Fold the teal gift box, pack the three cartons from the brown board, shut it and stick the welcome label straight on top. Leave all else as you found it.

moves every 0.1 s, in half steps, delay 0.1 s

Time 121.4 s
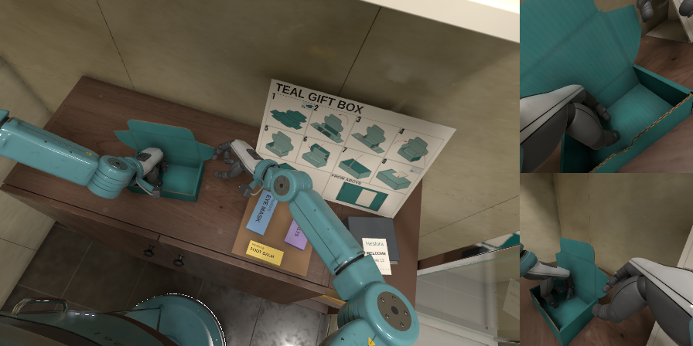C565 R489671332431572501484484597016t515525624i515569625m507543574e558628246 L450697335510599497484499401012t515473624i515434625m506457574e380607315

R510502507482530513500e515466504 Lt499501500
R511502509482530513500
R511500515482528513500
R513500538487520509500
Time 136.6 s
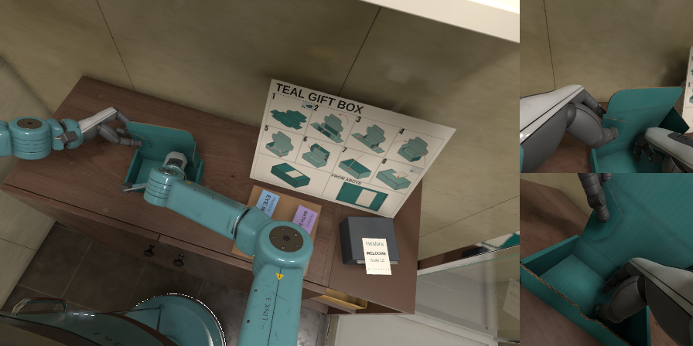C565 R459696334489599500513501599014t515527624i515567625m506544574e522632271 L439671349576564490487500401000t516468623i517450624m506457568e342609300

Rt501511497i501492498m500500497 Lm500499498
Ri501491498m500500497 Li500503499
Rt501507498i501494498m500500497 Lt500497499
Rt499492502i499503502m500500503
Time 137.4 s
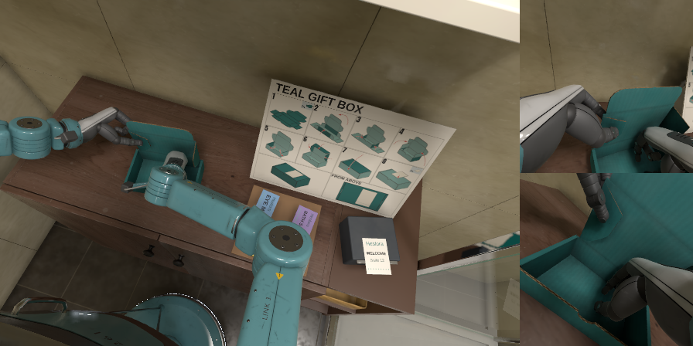C565 R459696334489599501513501599008t515531624i515564625m507544573e522632271 L439671349576564490487500401000t516467623i517450625m506456565e342609300

Rt500493501i499505502 Lt500499500i500501500
Rt500495501i499506502 Lt500501500i500499500
Li500499500
Lt500502500i500498500
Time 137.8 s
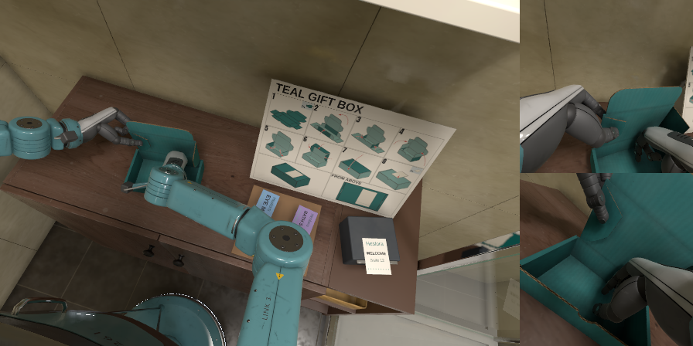C565 R459696334489599501513500599013t515526625i515564626m507543574e522632271 L439671349576564490487500401001t516468624i517449625m506456565e342609300

Ri500507501 Lt500502500i500498500
Lt500505500i499495500
Ri500508500 Lt500510500i498484499m500501503
Rt500499500 Lt500511500i499485500m500502504
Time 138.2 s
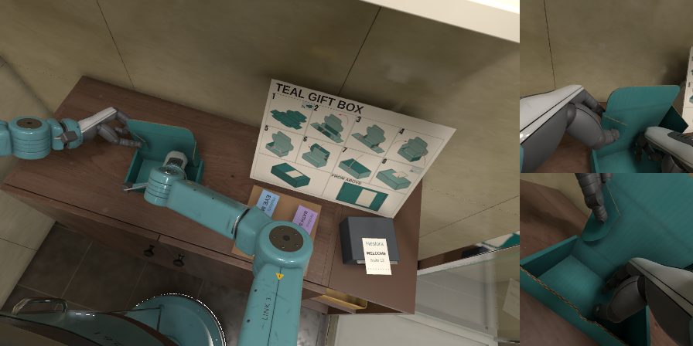C565 R459696334489599501513501599013t515526625i515565625m507544574e522632271 L439671349576564490487500401007t515472624i516445625m506456565e342609300

Lt500510500m500502505
Ri499507501 Lt500507501i500496501m500501504
hold
Lt500501500m500500502
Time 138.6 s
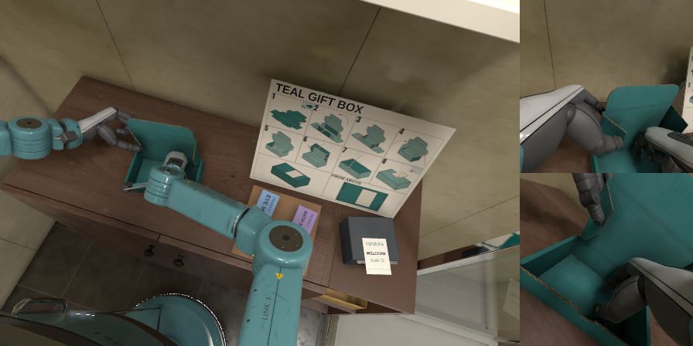C565 R459696334489599500513501599013t515527624i515566625m507544574e522632271 L439671349576564490487500401025t515484624i516431625m506458571e342609300

Lt500496500m500499502
Ri499506502 Lt500495500
Lt500495500
Rt500499501 Lt500496500m500499501
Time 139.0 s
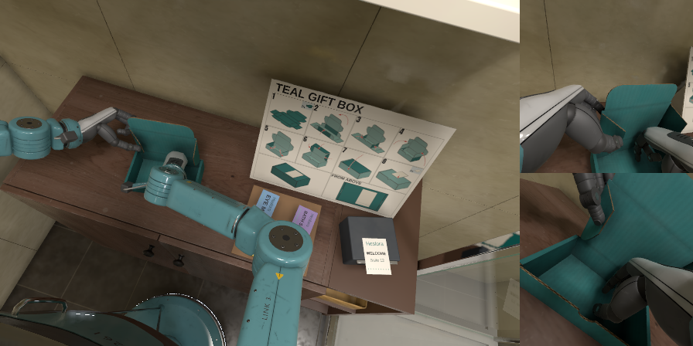C565 R459696334489599500513501599013t515527624i515566625m507544574e522632271 L439671349576564490487500401023t515482624i516431625m506457573e342609300

L493502500t500496500m500499501
Ri499507502 L479500498
Ri499507502 L463500497t500499500
L453502500t500501500
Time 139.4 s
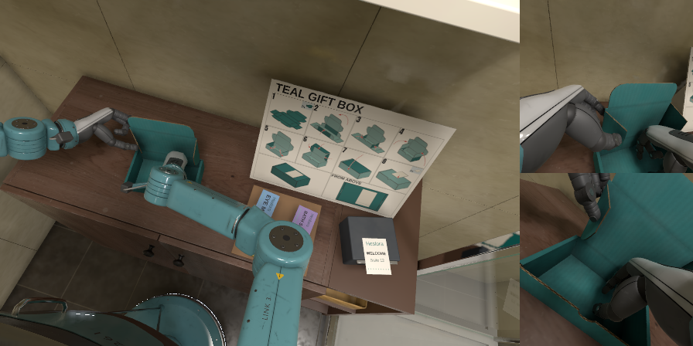C565 R459696334489599500513501599013t515527625i515566625m507544574e522632271 L436670348576564490487500401019t515478624i516431625m506457574e340609299

L440502502t500501500
Rt501500500i499508501 L431502503t500499500
Ri499509501 L451502504t500497500
Rt501500499 L480502502t500496500
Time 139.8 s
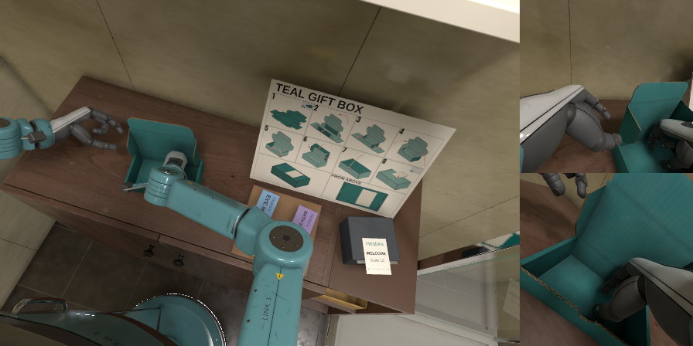C565 R459696334489599501513501599013t515527625i515565626m507544574e522632271 L423670348576564490487500401020t515479624i516431625m506457574e332607293

hold
hold
L493502493509514506500t500499500i500501500
R502522496t499500500 L482502486517526510500t500498500i500503500
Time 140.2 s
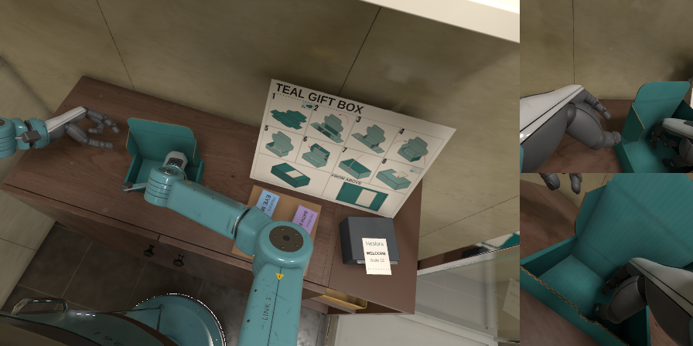C565 R459696334489599501513500599013t516527624i515565625m507544574e522632271 L422670348576565489486500401016t515475624i516431625m506457574e331606292

Ri498510501 L476502480520530510500t501491498i501509498m500500498
L475502479520532510500t500498500i500502500m500500501
L476500480518532512500t500492498i500507498m500500499
L476500480518530512500t499503501i499497501m500500501
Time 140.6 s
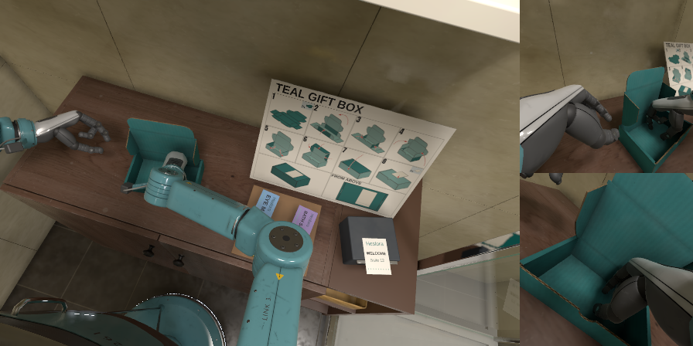C565 R459696334489599501513500599013t515527624i515566625m507544574e522632271 L416671343567573484463513408009t516470624i516436625m507457574e329604289

Rt500500501 L476500480518530512500
L478500479518532512500
L479500481520532510500
Ri499509502 L483502483520532510500i500499500
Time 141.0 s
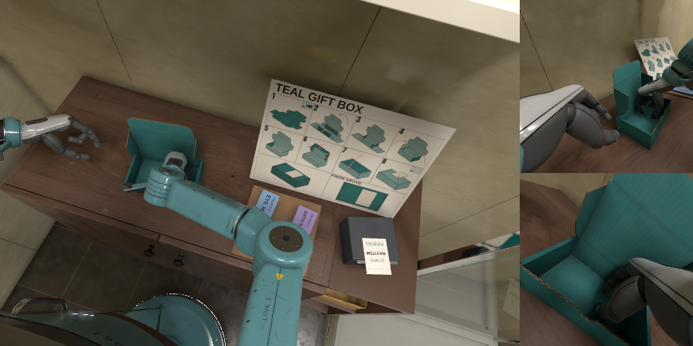C565 R459696334489599501513501599012t515528624i515567625m507544574e522632271 L411670338556581481442521421012t515472624i515435625m507457574e326601287

L488502487518532512500
L493504487517530510500
Rt500499500 L501506492520530503500
L506508495522530499500
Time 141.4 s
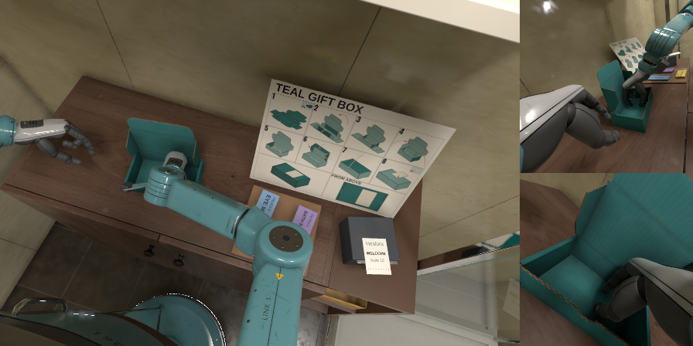C565 R459696334489599501513501599012t515528625i515566625m507544574e522632271 L408671334545587481424527441013t515473625i515434625m507456574e326600286

Rt500498500 L509508499521530495500
L513508501521530492500
L517510503521530492500
Ri499510502 L521510505523528494500
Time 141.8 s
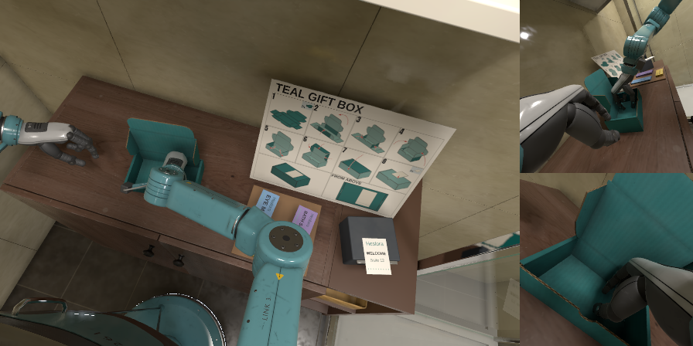C565 R459696334489599501513501599012t515528624i515566625m507544574e522632271 L411672333545588486415538465013t515473625i515434625m507456574e328603288

L524510505523528494500
L524510505524530492500
L524512505521530492500
L524514505520528493500
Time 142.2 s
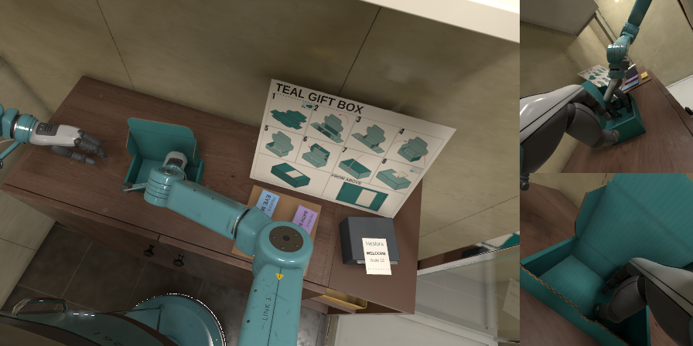C565 R459696334489599501513500599013t515527624i515566626m507544574e522632271 L416674334547588491412547492013t515473625i515434625m507457574e332608293

L530520503518522494500
L534526503512516496500
L533532501506508498500
L529536499
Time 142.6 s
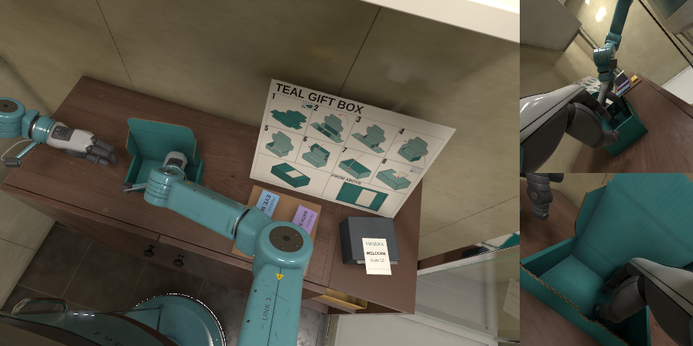C565 R459696334489599501513500599013t515527624i515566626m507544574e522632271 L422679334550587494414550511013t515473625i515434625m507456574e339612297

Ri500511501 L517534500
L507534503
L500534503
L500532503
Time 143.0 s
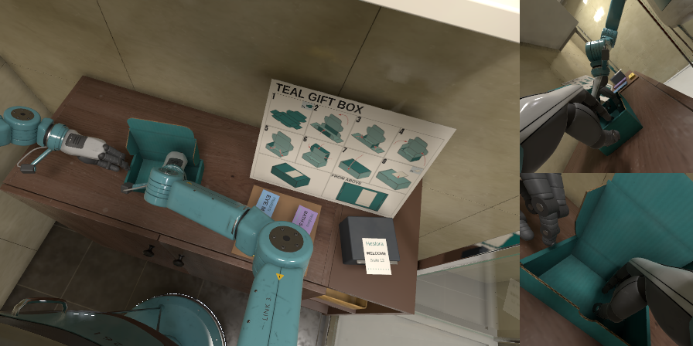C565 R459696334489599501513501599013t516528624i516566625m507544574e522632271 L425686334550587494414550511013t515473625i515434625m507456574e343617299

Ri499510502 L500520503
hold
L501516502i500503500
Li500504500
R502516499496500498500t499494501i499514502
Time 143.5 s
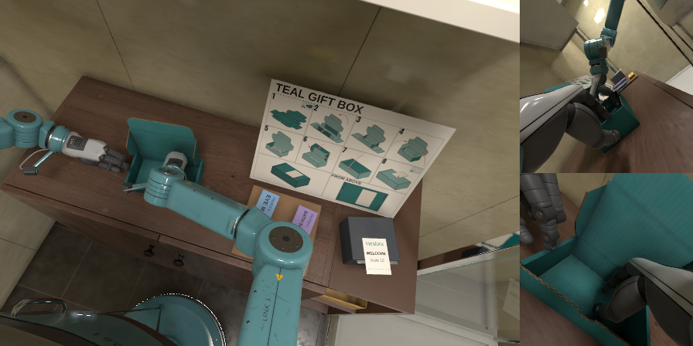C565 R459696334489599501513500599013t515528624i515567625m507544574e522632271 L425687334551586494415551511014t515473625i515431626m507457574e344619299

R500490500497500492500t499487500i499521500 Li500504500
R500456503498500487500t499480500i499528499 Li500505500
R499420506505500486500t500483499i500520497e499456523 Li500506499
R499410498511500487500t501490499i501505499e505454521
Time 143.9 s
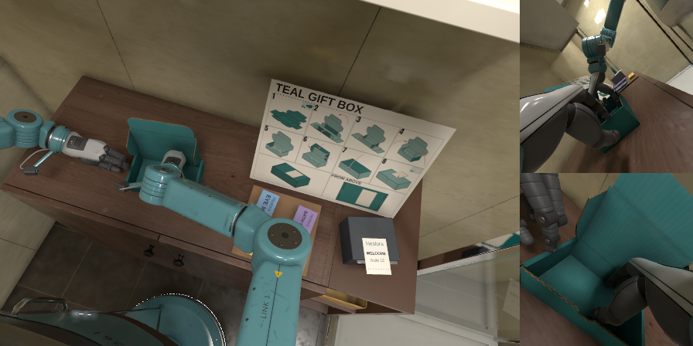C565 R459692334494600501513500599034t514516625i514586626m507544574e521630272 L425687334551586494415552511014t515473625i515430626m507457574e344619299

R499424486515500489500t501496500i501498500e513468511 Li501508498
R499446468515500494500i500495501e518484502 Li501508498
R498472442513500498500i500496500e520500493 Li501509498
R498488422509500499500t500501500i500497500e522510486
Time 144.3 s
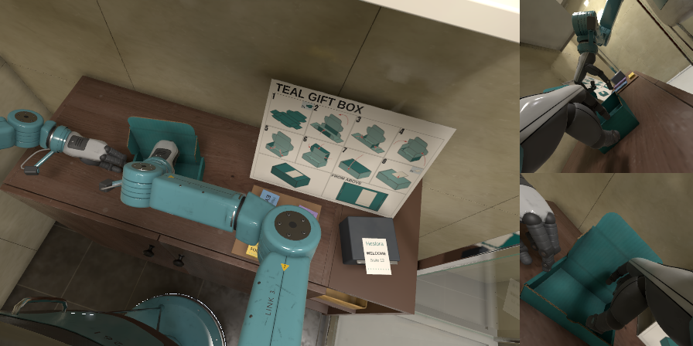C565 R459676331501599511513489599046t515506624i515590625m506544574e524623275 L426687334551586494415552511014t515473625i514430626m507457574e344619299

R511496423506494498500e534510483 Li502510498
R531498438503486498500e552500477
R558500461499476498500e580484467 Li502511498
R578502478496468498500e602466453
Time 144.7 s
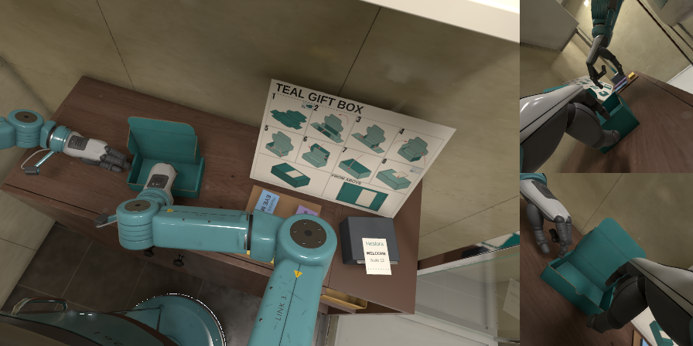C565 R463674314501599517505483598044t515507624i515587625m506544574e537623269 L426687335551586494415552511014t515473625i515431625m507457574e344619299

R588502488493464497500 Li501512498
R591500493493462497500
R593498495493460497500 Li502512498
R593500495493462497500e576442428
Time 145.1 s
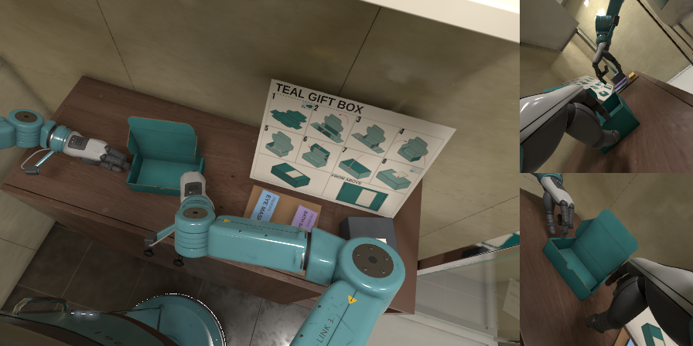C565 R480674312500599514482486597043t515507624i515587625m506544574e554616259 L426687334551586494415552511014t515473625i515432626m507457574e344619299

R591504493493462497500e561442431 Li502512498
R590506492493462497500e547442439 Li501512497
R589508490494462499500e536442447
R585512488494462499500e523438464 Li502512497
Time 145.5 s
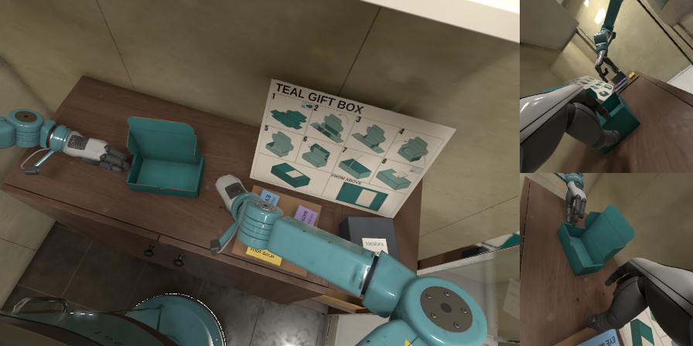C565 R500674309499600509454491589043t515507624i515587625m506544574e568604244 L426687335551586494415552511013t515473625i515433626m507457574e344619299

R570512491496468498500e508442487
R555510495496476498500
R550510494496480498500e503470493
R551510492498478497500e511510475
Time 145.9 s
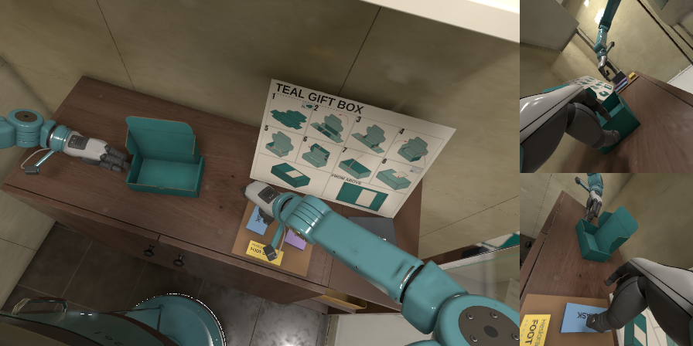C565 R515677307498600506435494576043t515507624i515587625m506544574e571592239 L426687335552586494415552511013t515473625i515434625m507457574e344619299

R559514489496474498500e516544461
R568516488496470498500
R574516486496466498500
R578516485496464498500 Li501511497
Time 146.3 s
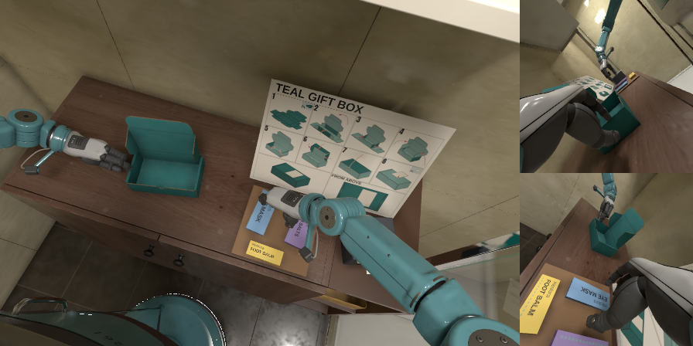C565 R528679305499600504422497563043t515507624i515587625m506544574e573598232 L426687335552586494415552511013t515473625i515434625m507457574e344619299

R569516487496468498500
R557512491496474498500
R534508495496484498500
R510504500499494498500
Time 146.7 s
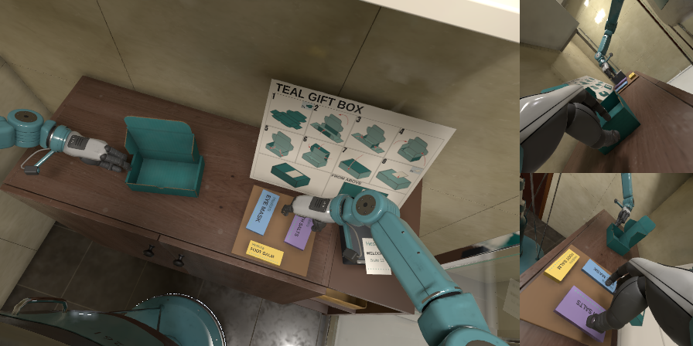C565 R543682302499600501410499543043t515507624i515587625m506544574e573603231 L426687335552586494415552511012t515473625i515435625m507457574e344619299

hold
R500500503
R501502502
R504524502 Li502509498
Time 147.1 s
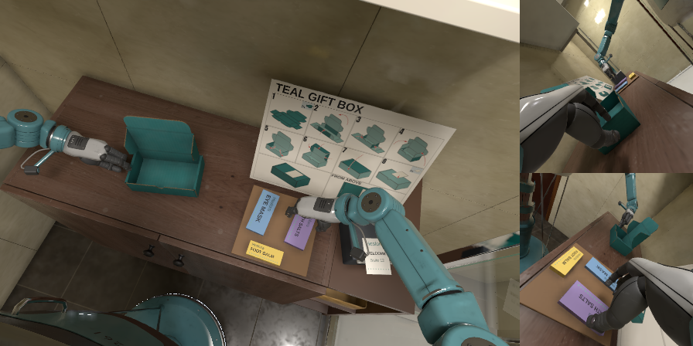C565 R545682301500600500409499541043t515507624i515587625m506544574e573603231 L426687335552585494415552511012t515473625i515435625m507457574e344619299

R505550504499500498500
R505558504e490522520
R504552502
R501534502
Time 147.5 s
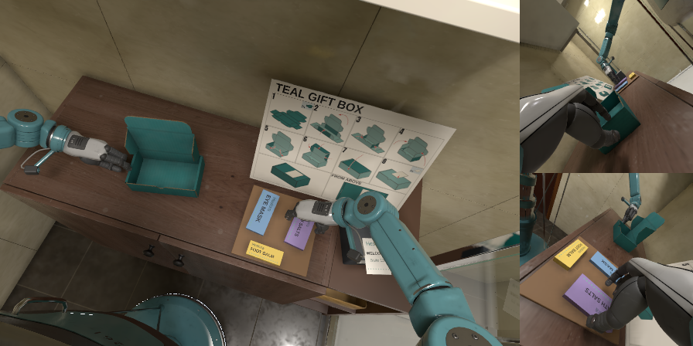C565 R546692302500600500409500541043t515507624i515587625m506544574e571608235 L426687335552586494415552511013t515473625i516434625m507457574e344619299

R498514501
Li501510498
hold
hold
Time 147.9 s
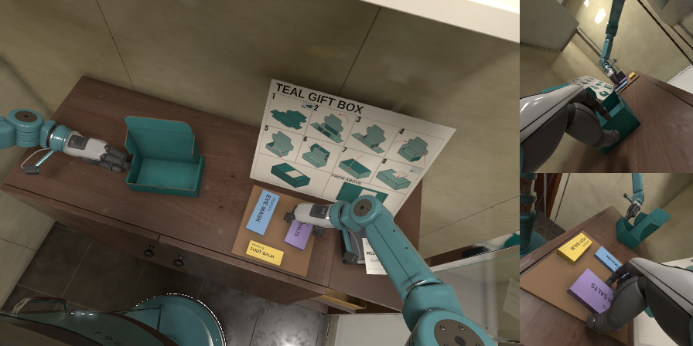C565 R546695302500600500409500541043t515507624i515587625m506544574e571609235 L426687335551586494415552511013t515473625i515434625m507457574e344619299

Li501510498
hold
hold
hold
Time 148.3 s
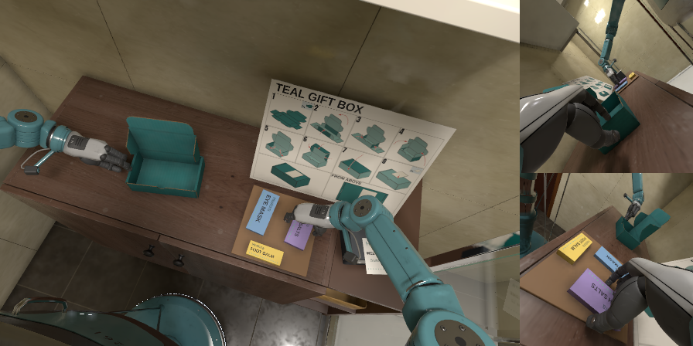C565 R546695302500600500409500541043t515507624i515587625m506544574e571609235 L426687335551586494415552511013t515473625i515433626m507457574e344619299

Rt500504500i500494500
Li502511498
Rt500504500i500494500
Rt500504500i500495500
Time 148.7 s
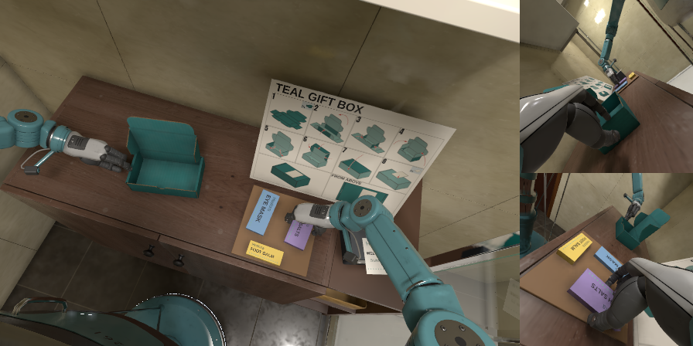C565 R546695302500600500409500541038t515510624i515582625m506544574e571609235 L426687335551586494415552511013t515473625i515433626m507457574e344619299

Rt500504500i500500501 Li501512497
Ri500501500
Rt500501500i500497500
Rt500505499i500492499m500500498 Li502512497
Rt501509499i501488499m500500497
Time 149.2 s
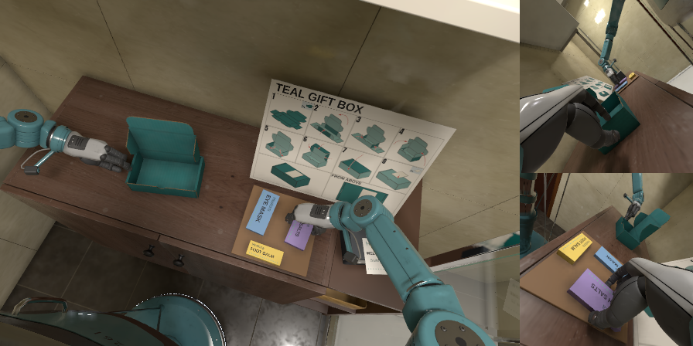C565 R546695301500600500409500541035t515513624i515581625m506544574e571609235 L426687334552586494415552511013t515473625i515433626m507457574e344619299

Rm500500497
Rt500512499i501489499m500500497
Ri501489499m500500497
R500500500m500500497
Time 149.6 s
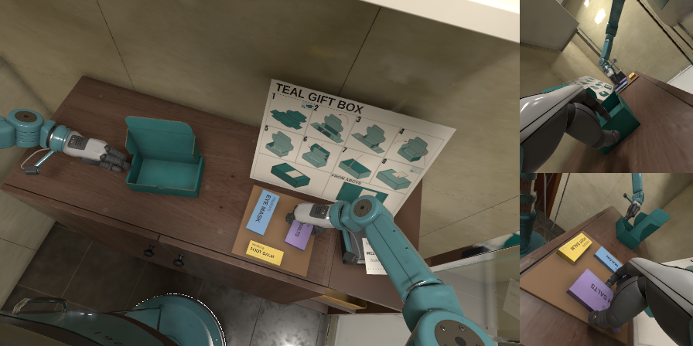C565 R546695302500600500409500541033t515513624i515578625m507544570e571609235 L426687335552585494415552511013t515473625i515434625m507457574e344619299

Rm500500497
hold
Rt501511499m500500497
hold
R500488503m500500497
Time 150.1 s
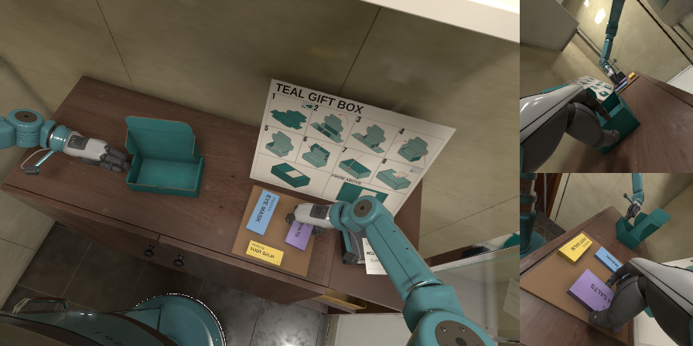C565 R546695301500600500409500541033t515513624i515579625m507544566e571609235 L426687335552585494415552511013t515473625i515434625m507457574e344619299

R500458503 Li502511497
R495436504500502500500
R486432505500504500500m500501499
R468444511501510502500e507466490
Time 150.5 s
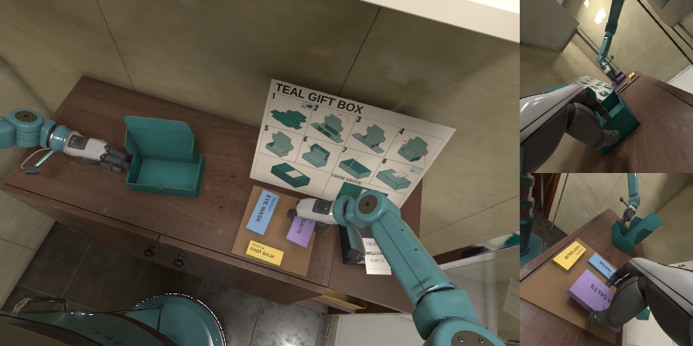C565 R544683302500600500409500542033t515513624i515578625m507544563e573604232 L426687335552585494415552511012t515473625i515435625m507457574e344619299

R443464517502522503500
R422478522504532502500 Li501509498
R410484526504536502500
R409486528504536502500e489462535
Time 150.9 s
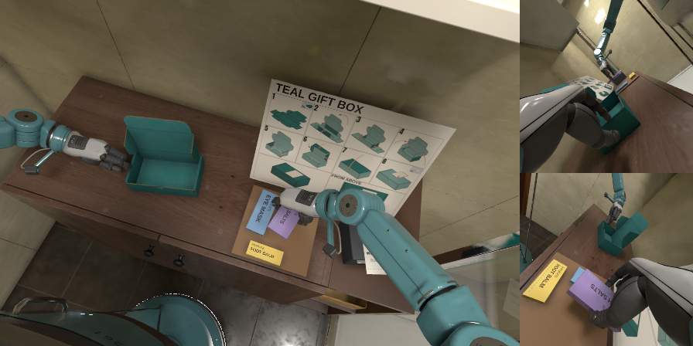C565 R532678305500600503418498558033t515513624i515578625m507545563e574599232 L426687335552586494415552511012t515473625i515435625m507457574e344619299

R423488523505530504500e483454545
R436490517504526505500e482462540
R439492515501524504500e487492529
R430492516502526503500e491536519
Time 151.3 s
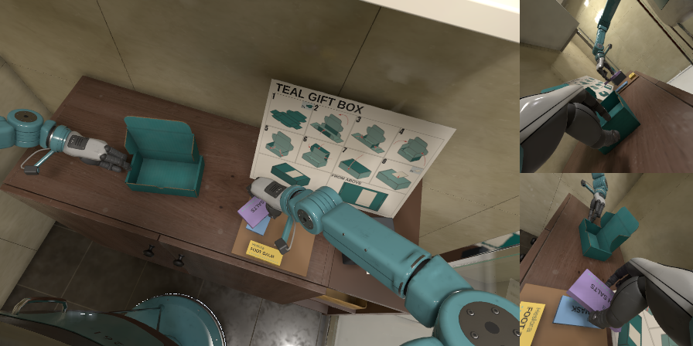C565 R516675310499600505432495573033t515513624i515578625m507545563e570591240 L426687335552586494415552511013t515473625i515434625m507457574e344619299

R424492518504530502500e490560517
R420494519506534501500e481564528 Li502509499
R411496517507536503500e467560546
R402498514505538504500
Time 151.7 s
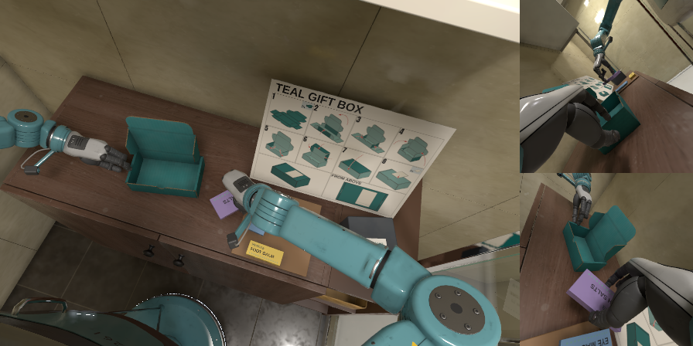C565 R499674313499600508450492586033t515513624i515578625m507545563e567601246 L426687335551586494415552511013t515473625i515433626m507457574e344619299

R399498511505540504500
R397500508507538503500 Li501511497
R399502507507538503500
R399504507505538504500e395550566
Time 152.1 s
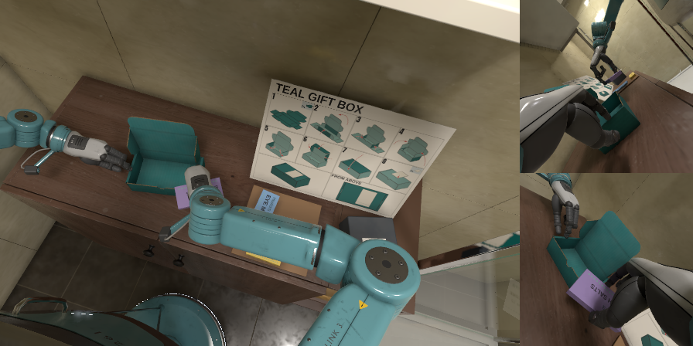C565 R474673315499599513481487597033t515513624i515578625m507545563e549617263 L426687335551586494415552511013t515473625i515433626m507457574e344619299

R400504508505538504500e386542560
R412504519504534502500e391532547
R434504535501526502500e410520533
R461506555498516501500e438504523 Li502511497
